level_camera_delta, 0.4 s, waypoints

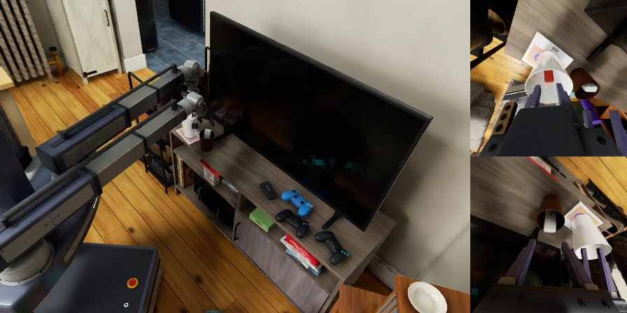R -79 968 1253, 18 85 49, -94 0 34, 54. L -176 992 1345, -6 95 -32, 98 0 -19, 32. Camera 1710, 4 69 73, 100 -6 0

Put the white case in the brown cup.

R500467500498500501500 L500465499502500500500
